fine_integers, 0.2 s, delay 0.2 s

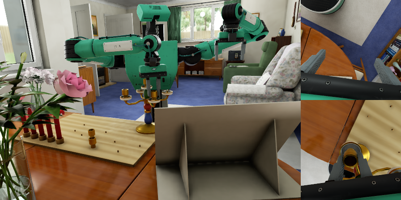R 541 49 219, 0 1 -100, 30 -95 -1, 29. L 352 407 344, 0 0 -100, 0 100 0, 110. Base. Camera 1427 134 427, -96 -11 -26, -10 99 -5
54127,4888,21902,-30986,-4825,-43,2942,35200,40681,34382,3,-31397,31,11000,0,0,0

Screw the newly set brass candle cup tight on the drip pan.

54207,4808,21838,-30287,8231,-59,1741,35207,40679,34364,4,-31395,35,11000,-6,8,4
